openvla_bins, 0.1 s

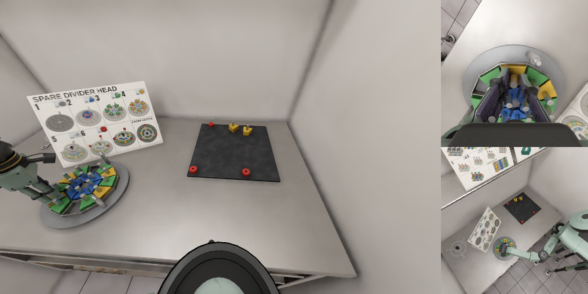R -558 156 485, 0 73 68, -65 -52 56, 20. Base. Camera 507, 0 -73 -68

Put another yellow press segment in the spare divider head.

128 122 123 128 128 128 43 128 128 128
